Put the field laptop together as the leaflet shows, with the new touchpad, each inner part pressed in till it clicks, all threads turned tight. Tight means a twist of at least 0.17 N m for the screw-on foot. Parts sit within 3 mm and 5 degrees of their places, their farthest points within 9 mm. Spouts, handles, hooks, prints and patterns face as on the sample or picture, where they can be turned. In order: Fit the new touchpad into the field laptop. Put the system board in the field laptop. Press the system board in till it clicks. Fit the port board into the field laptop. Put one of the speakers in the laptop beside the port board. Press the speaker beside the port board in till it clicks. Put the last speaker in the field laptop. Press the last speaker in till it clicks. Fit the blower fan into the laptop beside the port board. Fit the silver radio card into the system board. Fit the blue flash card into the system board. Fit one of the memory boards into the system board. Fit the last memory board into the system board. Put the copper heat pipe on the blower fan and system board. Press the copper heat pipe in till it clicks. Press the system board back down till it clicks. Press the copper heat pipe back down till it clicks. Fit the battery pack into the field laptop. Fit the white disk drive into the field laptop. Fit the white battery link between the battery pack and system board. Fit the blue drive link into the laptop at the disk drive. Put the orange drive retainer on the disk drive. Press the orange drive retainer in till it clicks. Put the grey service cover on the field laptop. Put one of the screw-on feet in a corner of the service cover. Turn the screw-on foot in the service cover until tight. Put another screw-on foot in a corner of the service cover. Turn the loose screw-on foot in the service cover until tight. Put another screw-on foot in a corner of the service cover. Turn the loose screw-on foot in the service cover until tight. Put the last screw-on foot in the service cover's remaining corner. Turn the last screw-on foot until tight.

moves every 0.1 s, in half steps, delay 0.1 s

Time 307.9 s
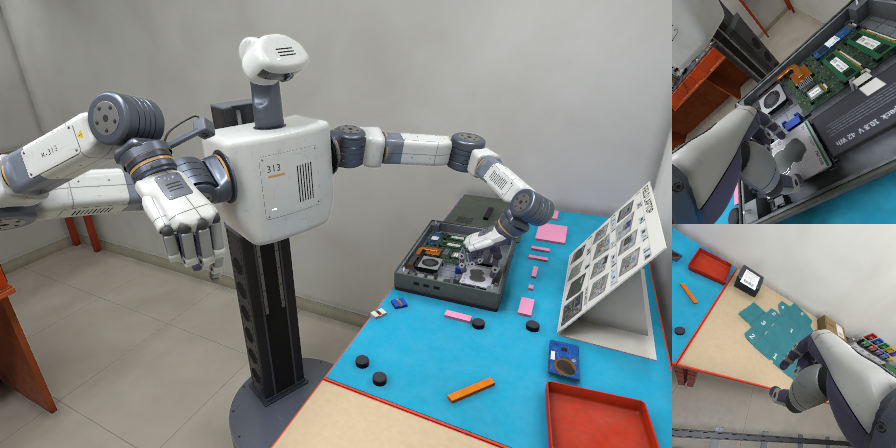C525 R453575378500600500573500432015t515525625i515568625m506543574r490541566l478539560e361559413 L586648487500600499589500455038t515491624i515420625m506455563r490458556l478458551e592587549

hold
hold
L504530498
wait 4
L504528498t501481498i502518498m500500501
L504524498t501489500i501509500m500501505r500502502l500500502
L504518498t500499500i500499500m500499507r500502507l501503505
L504512498t500503500i500495500m500501509r500502509l501503508
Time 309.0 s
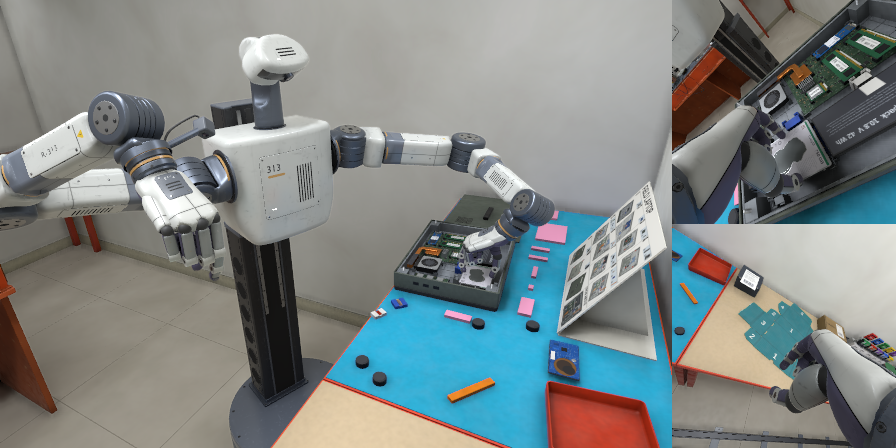C525 R453575378500600500573500432015t515525625i515568625m506543574r490541566l478539560e361558413 L586648487499600499589500455038t515490624i515419625m506456564r490458557l478458551e592587549

L502508499t500504500i500494500m500501507l501502506
L502498499t500505500r500499503
L500476500t500506500i500494500m500500502r500500501l500500501
L500452500i500494500
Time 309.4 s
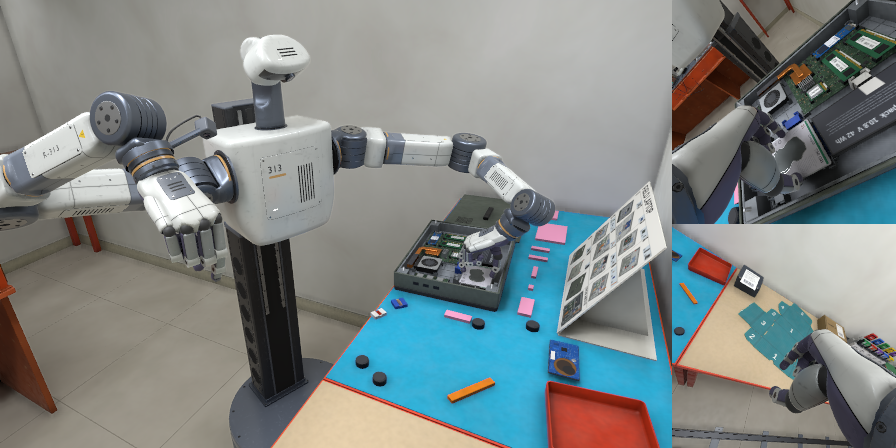C525 R453575378500600500573500432015t515525625i515568625m506543574r490541566l478539560e361559413 L587647486500600500589500455039t515490624i515416625m506457574r490460565l479461559e592587549

L500440500t500501500i500499500
L500448500t500499500i500502500
L500470500e501486502
Le501486502
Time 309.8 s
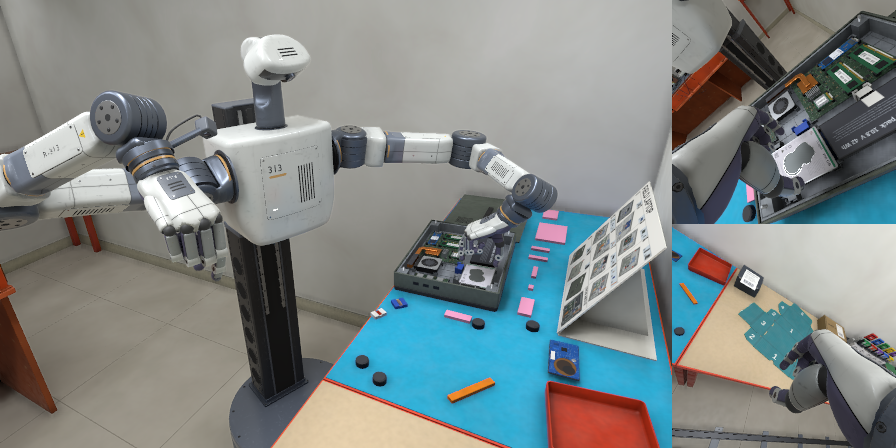C525 R453575378500600500573500432015t515525625i515568625m506543574r490541566l478539560e361558413 L587638486500600499589500455045t515494624i515412625m506457574r490460566l479461559e592585550

hold
hold
hold
L479494492501490502500t500488500i500513500
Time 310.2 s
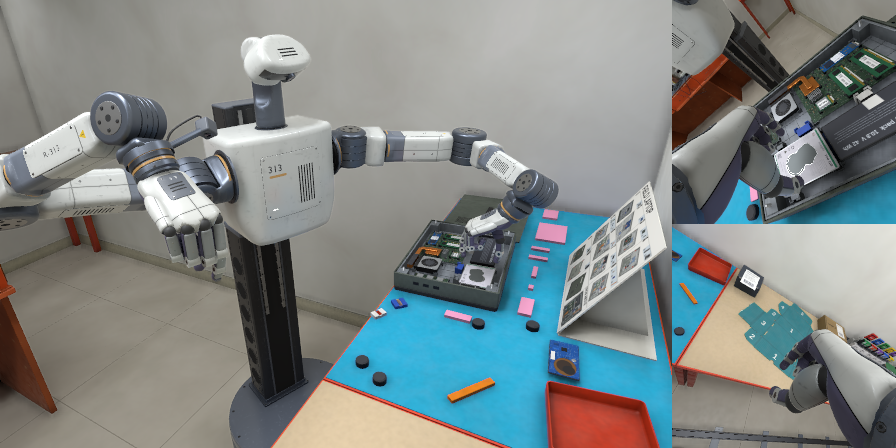C525 R454575378500600500573500432015t515525625i515568625m506543574r490541566l478539560e361558413 L587637486500600499589500455043t515493624i515413625m506457574r490460566l479461559e592583550

L456488480501480502500
L423486464500468500500t500488500i500512500
L399490455502458499500t500491500i500512500
L386496449502452499500t500492500
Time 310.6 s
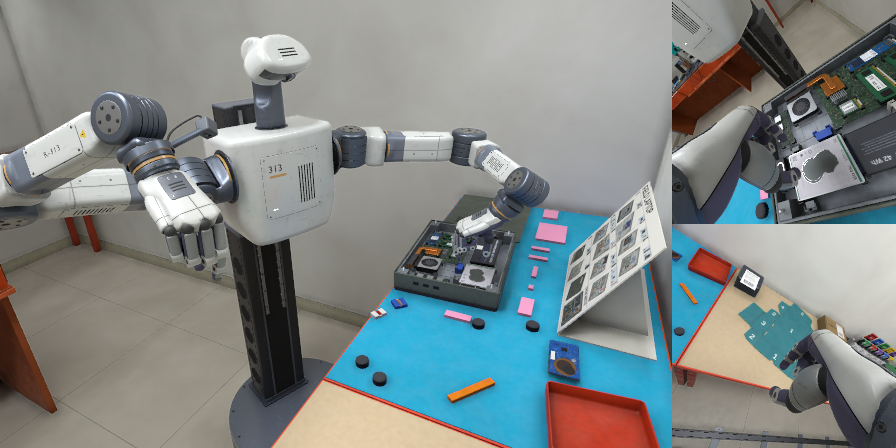C525 R454575378500600500573500432015t515525625i515568625m506543574r490541566l478539560e361558413 L574634481500600500596500472023t515480624i515428625m506457574r490460566l479461559e592583550

L384500448501448502500t500492500i500505500
L385506446498448501500t501500500i500502500e501504487
L383510447498448501500t501494499i501509498m500500498r500500499l500500499e501506482
L385514448498450501500t500499500i500502500m499500500r499500500l500500501e501506471
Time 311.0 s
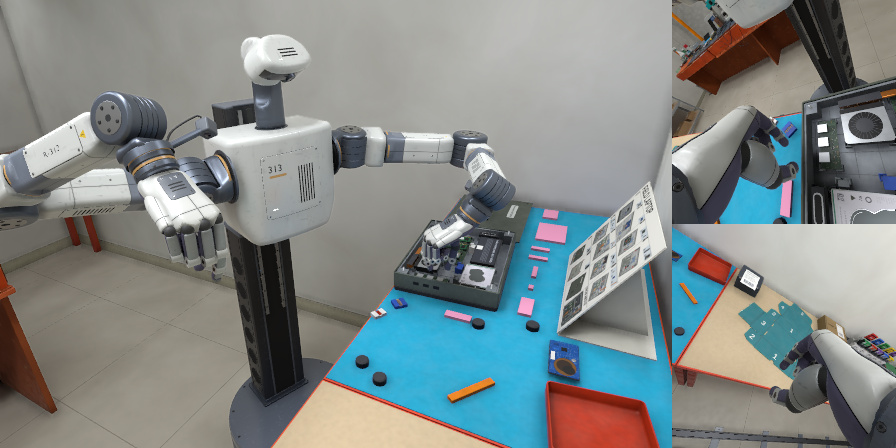C525 R454575378500600500573500432015t515525625i515568625m506543574r490541566l478539560e361558413 L552635470501600501600499506013t516474624i516436625m506457574r490460565l479461559e593585547

L385518448499450503500t500491498i501508498m500500499r500500499l500500499e500512465
L385524448499450503500t499499501i499496501m500500501r500500501l500500501e499510452
L391528450498452501500t500495499i500504499m501500500r500499500l500500499
L410530459498462501500t500502501i499495501m500500501r500500501l500500501
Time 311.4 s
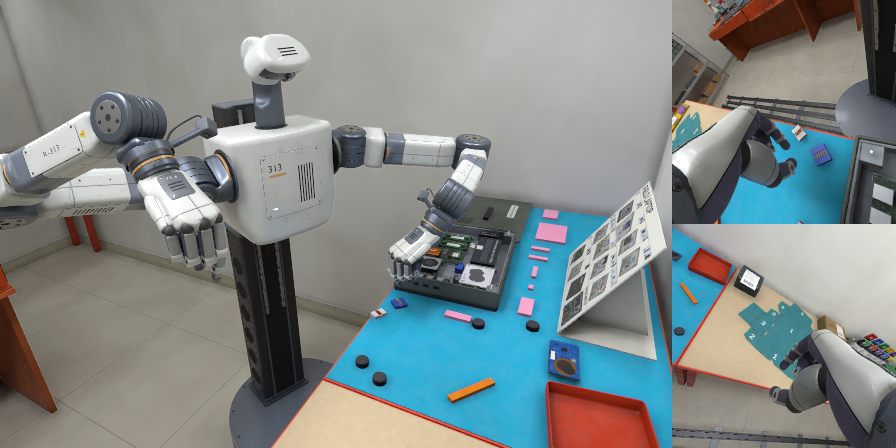C525 R454575378500600500573500432015t515525625i515568625m506543574r490541566l478539560e361558413 L531639460500600501593500538007t515469624i516438625m506457574r490460566l478461559e593586538

L432528469498472501500
L462518484498484501500
L486508493
hold
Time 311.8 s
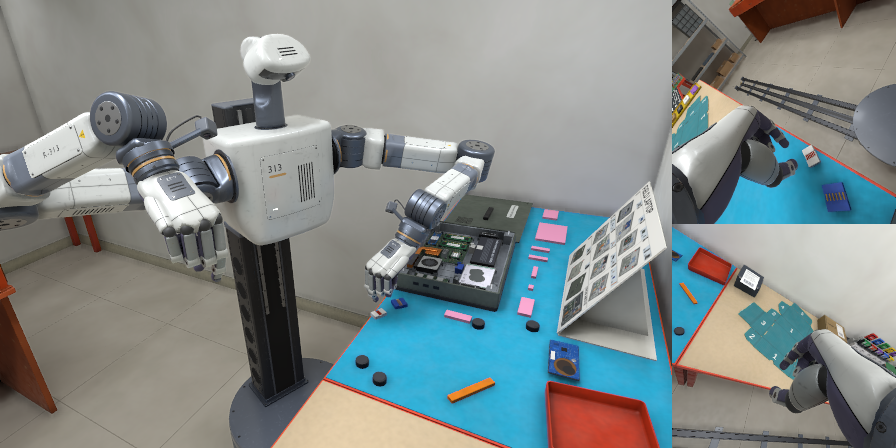C525 R454576378500600500573500432015t515525625i515568625m506543574r490541566l478539560e361558413 L522643456499600500587500549009t515470624i515436625m506457574r490460566l478461560e592589532

hold
hold
L496514506
L492528512
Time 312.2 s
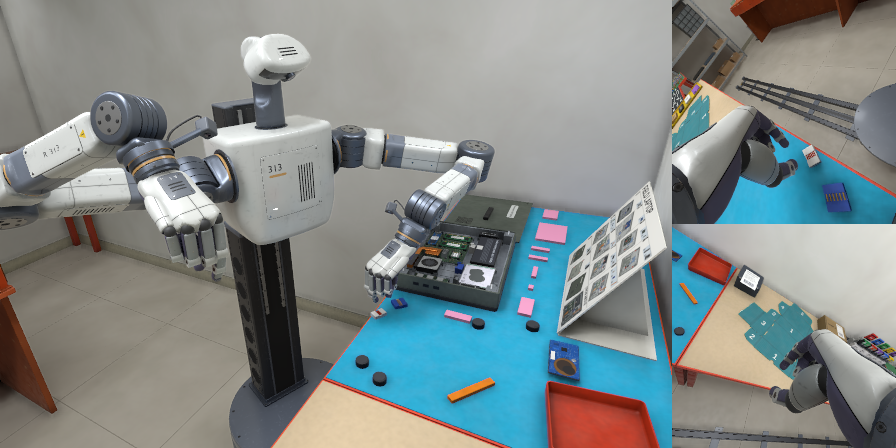C525 R454575378500600500573500432015t515525625i515568625m506543574r490541566l478539560e361558413 L522643456499600500587501549009t515470624i515436625m506457574r490460566l478461560e592589532

L488542518
L489548520
L491544515e497514503
L496532506
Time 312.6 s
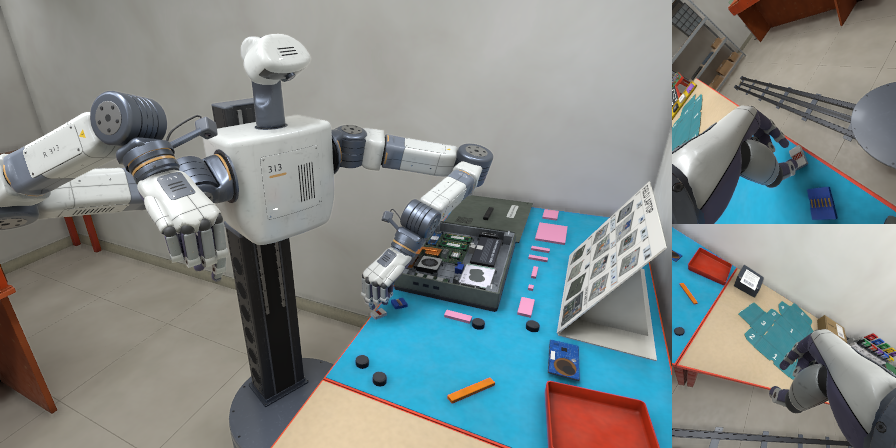C525 R454575378500600500573500432015t515525625i515568625m506543574r490541566l478539560e361558413 L520652460499600500587501549009t515470624i515436625m506457574r490460566l478461560e591593534

L500520500
L500514500
hold
Lt500501500
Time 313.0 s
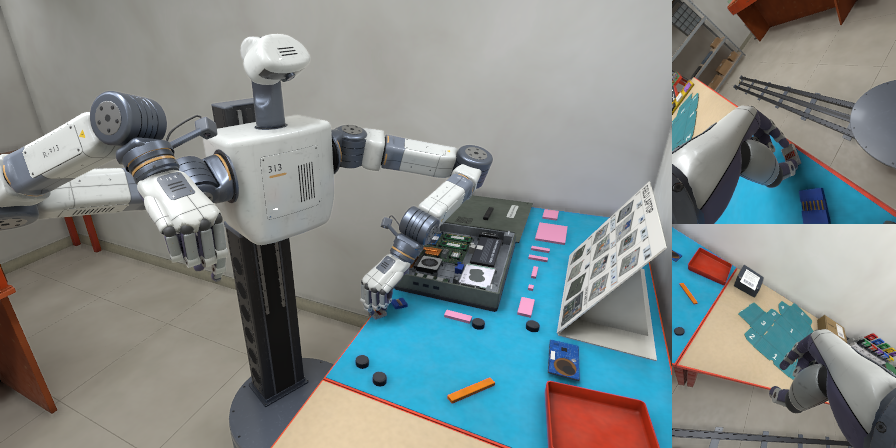C525 R453575378500600500573500432015t515525625i515568625m506543574r490541566l478539560e361558413 L520654460500600500587501549009t515470624i515436625m506457574r490460566l478461560e591593534

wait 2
Lt500496500i500504500
L500502500
Li500504500
Lt500495500i501506500
Li501506500
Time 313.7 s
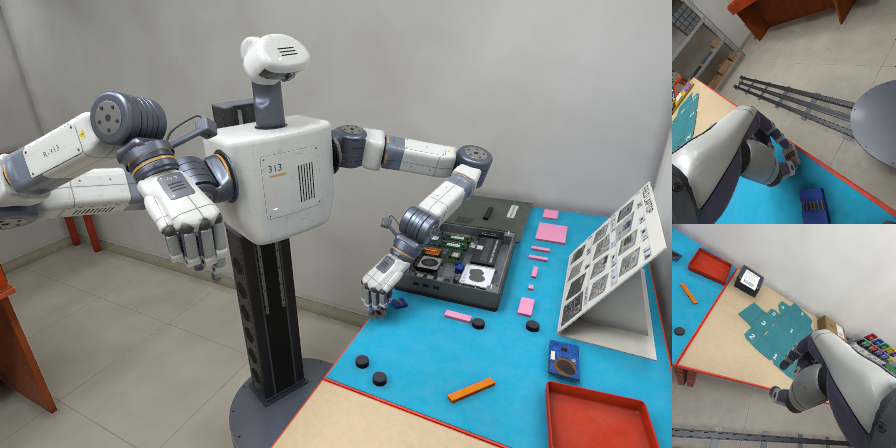C525 R454575378500600500573500432015t515525625i515568625m506543574r490541566l478539560e361558413 L520654460500600500587500549008t515470624i515437626m506457574r490460566l478461560e591593533

Lt500495500
Lt500496498i500505498
Lt500491497i501509497m500500498r500499498l501500498
Lt501487496i502513495m500500497r500500497
Ll501499497
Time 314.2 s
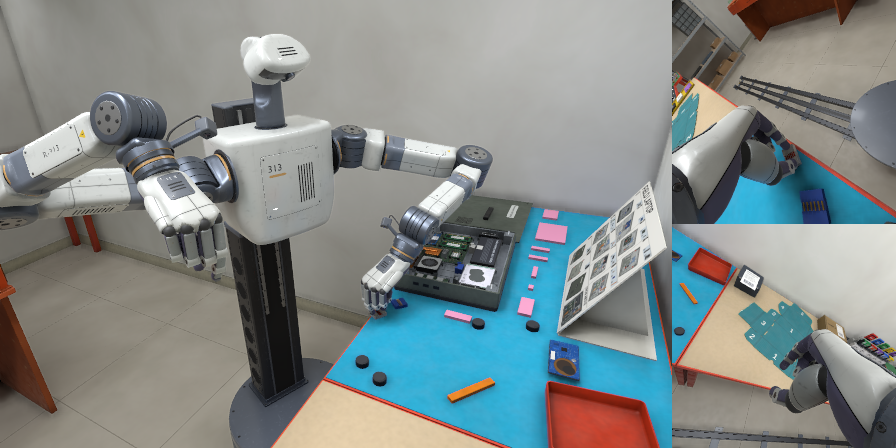C525 R453575378500600500573500432015t515525625i515568625m506543574r490541566l478539560e361558413 L519654460499600500587501549006t515469625i515439626m506456574r490460565l479461559e591593533

Lm500500497r500500497
Lm500500497r500500497l501500497
hold
Lm500500497r500500497l500500498
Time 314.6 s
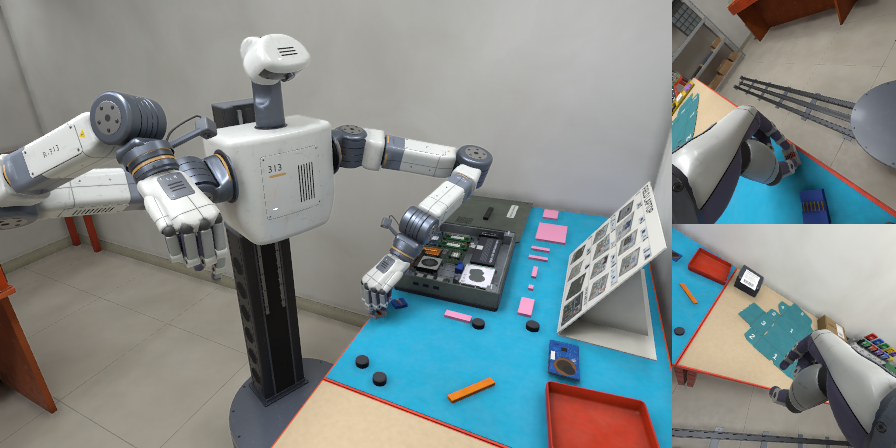C525 R453575378500600500573500432015t515525625i515568625m506543574r490541566l478539560e361558413 L519654460499600500587501549006t515469625i515439626m506456569r490460561l479461555e591593533

Lm500500497l500500498
L503500501
L503494501m500500497r500499497l500499498
L506472504500502500500
L513438510500506500500
